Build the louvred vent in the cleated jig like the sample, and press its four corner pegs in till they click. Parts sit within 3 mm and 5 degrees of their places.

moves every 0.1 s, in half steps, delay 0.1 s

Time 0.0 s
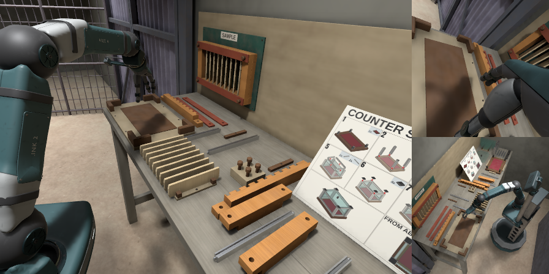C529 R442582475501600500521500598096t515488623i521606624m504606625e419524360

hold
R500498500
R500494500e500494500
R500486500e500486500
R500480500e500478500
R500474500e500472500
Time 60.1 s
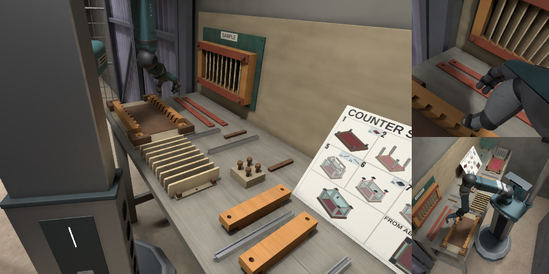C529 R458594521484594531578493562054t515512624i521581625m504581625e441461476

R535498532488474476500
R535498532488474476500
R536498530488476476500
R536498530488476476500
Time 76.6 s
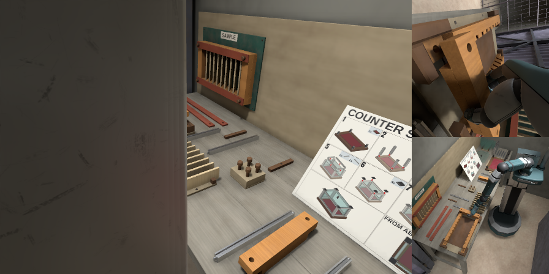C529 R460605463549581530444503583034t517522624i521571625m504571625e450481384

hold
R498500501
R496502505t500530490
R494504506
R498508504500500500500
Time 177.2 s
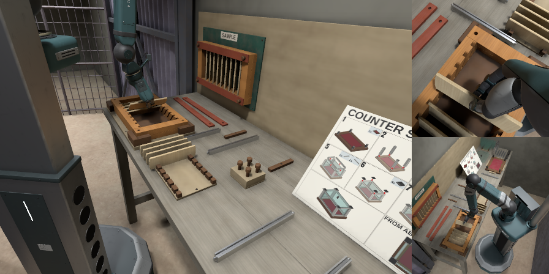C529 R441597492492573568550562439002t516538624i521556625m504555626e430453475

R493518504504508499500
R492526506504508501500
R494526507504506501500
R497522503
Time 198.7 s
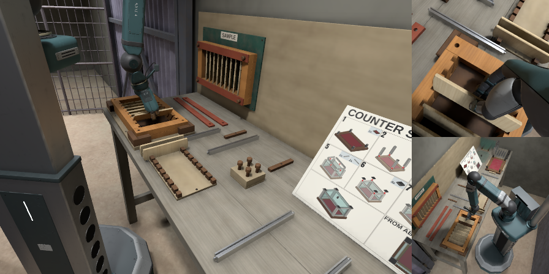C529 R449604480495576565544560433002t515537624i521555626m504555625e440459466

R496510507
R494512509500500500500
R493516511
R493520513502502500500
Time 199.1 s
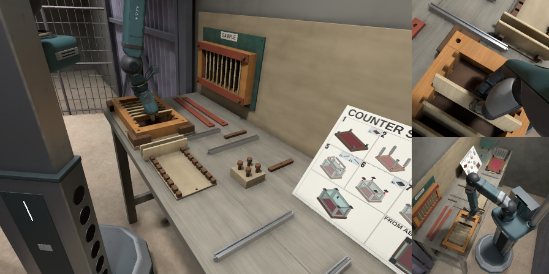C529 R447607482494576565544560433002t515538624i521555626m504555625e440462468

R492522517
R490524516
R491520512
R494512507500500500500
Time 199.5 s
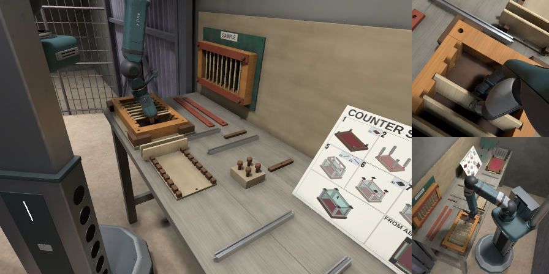C529 R446611485494575566543562434002t515537624i521555626m504555625e441467472

hold
Rt500511497i499491496m500497499
hold
Rt500508497i499493497m500498499
Rt500503499i500498500m500499500
Rt500499500i500501501m500501500
Rt500497500i500503500m500503500
Rt500495500i500505500m500505500
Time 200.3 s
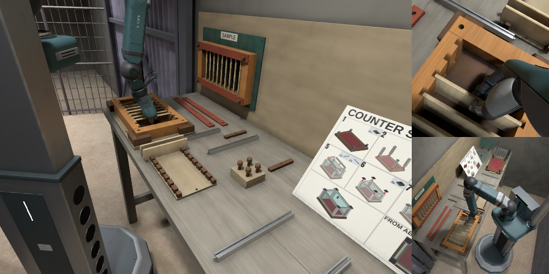C529 R445612485494575566543562434005t515536624i521556626m504556625e441468474

Rt501494500i500508499m500506500
Rt501497500m500505500
Ri500503500
R500498500
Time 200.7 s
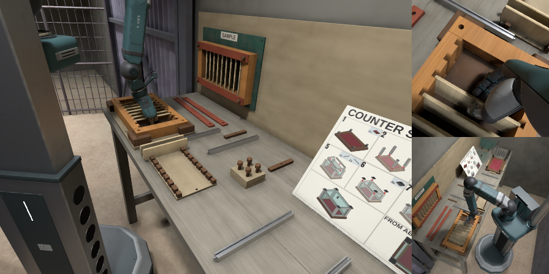C529 R445612485494575566543562434017t515531624i521563625m504562625e441468474

R506484491
R515466481498498500500
R519442474496498499500
R521424466497498497500
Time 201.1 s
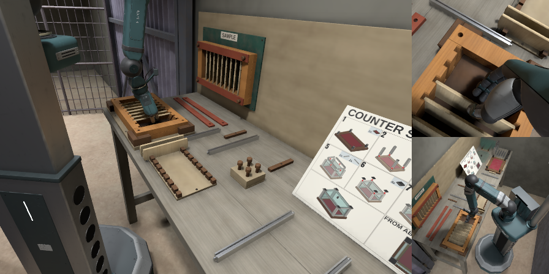C529 R447607483494576565543561434017t516531624i521563626m504563625e440465471

R530420452497498495500
R538432435496498491500
R542452420495496488500
R541470409493496488500
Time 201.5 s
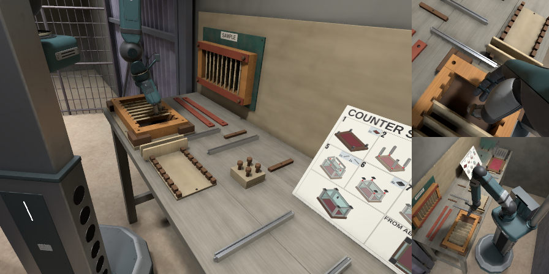C529 R454592471497578563547557433017t516531624i521563626m504563625e437449458

R536486402491496487500
R533498397488496489500
R532510395486496488500
R531520396486496488500
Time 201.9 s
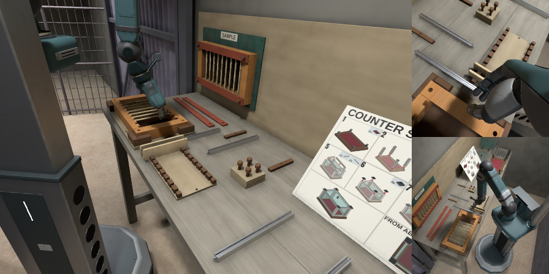C529 R462590451502582557554547430017t516531624i521563626m504563625e439446441

R529528406486496490500
R526534420487496493500
R519530439491498496500
R514522458493498496500
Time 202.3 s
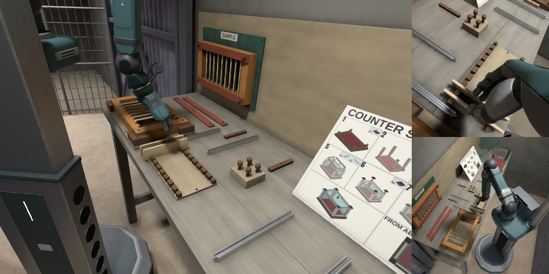C529 R468596433505587550559538429017t516531624i521563626m504563625e444452427

R508512477
hold
R499500498
hold
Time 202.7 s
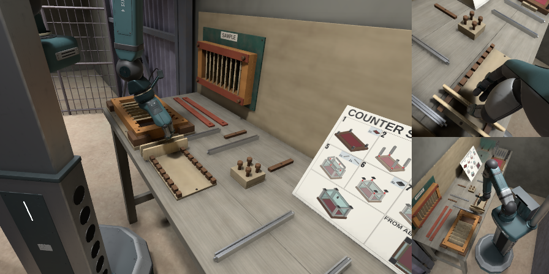C529 R469598429506588548560535428017t516531624i521563626m504563625e445455423

R500502500
R500518500
R498534500
R498550500
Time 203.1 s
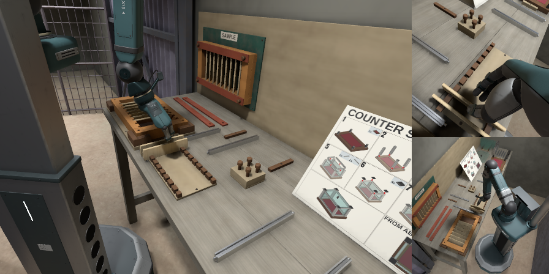C529 R469601429506588548560535428017t516531624i521563626m504563625e446457423

R498554500
R498546500
R498532500
R500522498
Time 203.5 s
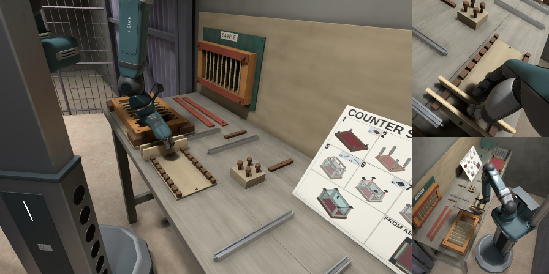C529 R469611429506588548560535428017t516531624i521563626m504563625e451467422

R500518498
R500510500
hold
hold
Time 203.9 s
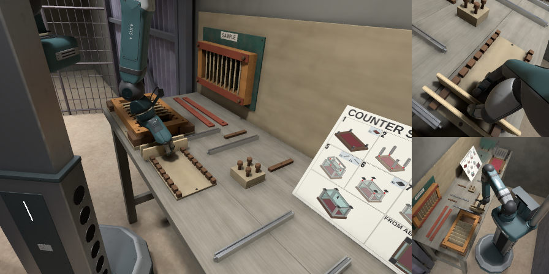C529 R469614429506588548560535428017t516531624i521563626m504563625e453471422

hold
Rt500504501i500494500m500496501
hold
Rt500505500i500494500m500495500
Rt500506500i500493500m500494500
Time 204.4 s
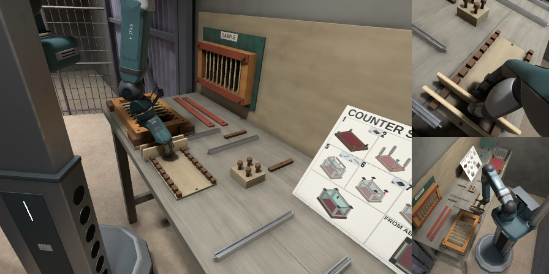C529 R469614429506588548560535428010t516534625i521558626m504560626e453471422

Rt499506500i500494500m500494500
Rt499500499i500498499m500494499
Rt500506498i500495498m501498499
Rt501511496i499492497m501498498
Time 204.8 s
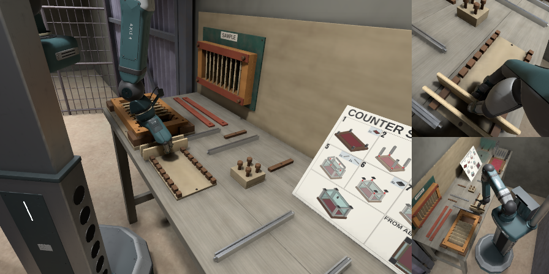C529 R469614429506588548560535428006t515534625i521555626m503555626e453471422

R500500500t502517495i499490497m501497498
Ri499489496m500496498
R500490502
R500474502t501514495
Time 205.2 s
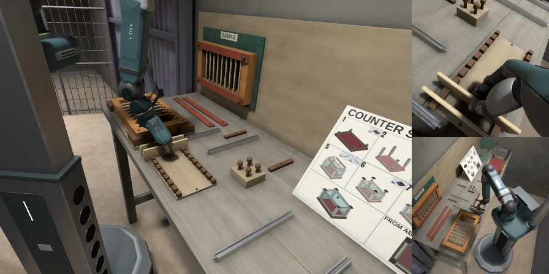C529 R469614429506588548560535428003t516537625i521555626m504555626e453471422

R500450502
R499428506
R497424528504500501500
R491438562507500504500
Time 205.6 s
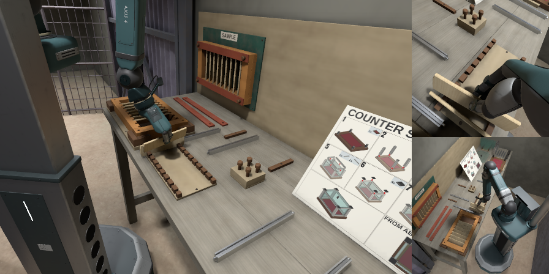C529 R469602429506588548560535428002t515538624i521555626m504555626e449461422

R486456589511500505500
R479468602513500505500
R472474606513500507500
R466474605512498509500
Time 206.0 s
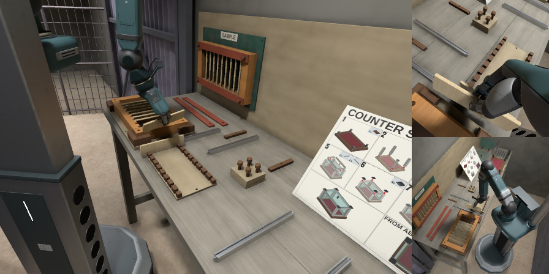C529 R465593447503583555558543431002t515538624i521555626m504555626e443450435

R459486599510498509500
R458506589511500507500
R466524570507500506500
R479532544505500505500
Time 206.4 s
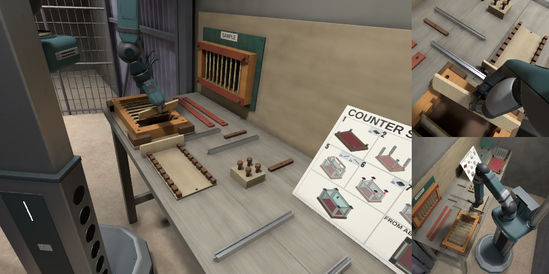C529 R457592466498579561556551435002t515538624i521555626m504555626e438448450

R488526522
R494512509
hold
Rt502513496m500495498
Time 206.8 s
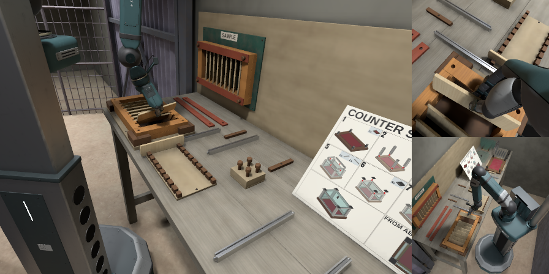C529 R455596470497578562555553436002t515538624i521555626m504555626e440453456

hold
R500502502500502502500
R500506502501504506500
R500510502500508510500
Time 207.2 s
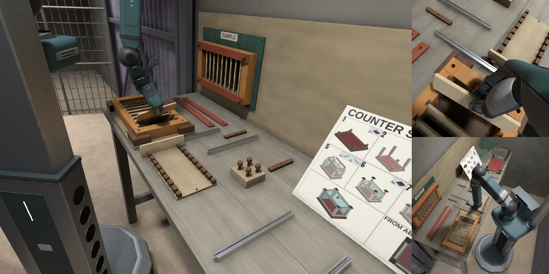C529 R454596471497578562554554435002t515538624i521555626m504555626e440453456

R498514501499508512500
R497516503500508510500
R497520505500508508500
R497520503499506506500
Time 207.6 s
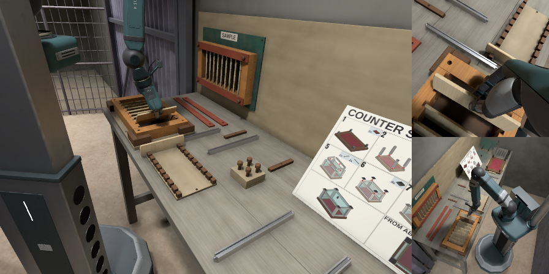C529 R454599471495578562546557432002t515538624i521555626m504555626e441454457

R500518502499502504500
R498514501
R497512503
R497510505
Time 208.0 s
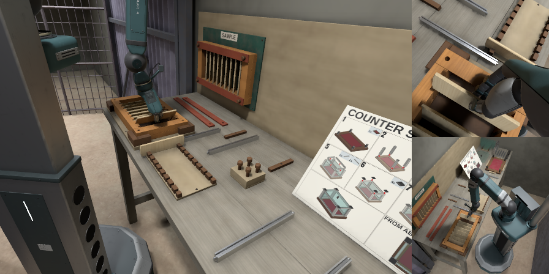C529 R453603472493578562543558431002t515538624i521555626m504555626e442458459

R497510505
R497510505500500500500
R497510505
R497508505
